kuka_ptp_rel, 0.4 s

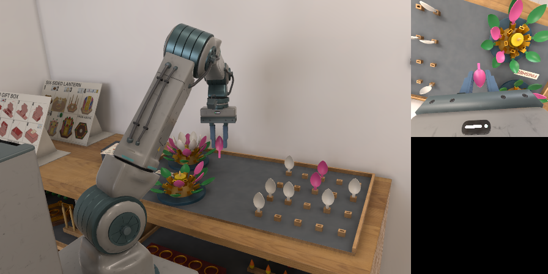R joints 19 35 37 86 -22 73 1, 590 46 154, -11 -4 -99, -36 93 0, 26. Torso joints 462. Base. Camera -364 -496 568, 80 50 -33, 51 -86 -5

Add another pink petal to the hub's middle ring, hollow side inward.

PTP_REL {A1 -12.77, A2 5.84, A3 -0.15, A4 -4.88, A5 -1.57, A6 9.01, A7 3.60}
GRIP(23.1)
